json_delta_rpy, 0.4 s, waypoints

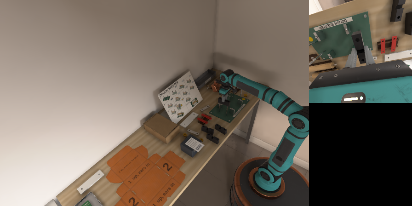R 486 -273 168, 0 0 -100, 34 94 0, 24. Base. Camera 349 1047 1269, 39 -66 -64, -90 -41 -13

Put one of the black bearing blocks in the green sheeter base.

{"arm": {"position": {"x": -0.6, "y": 0.1, "z": -74.8}, "grip": 0.14}}
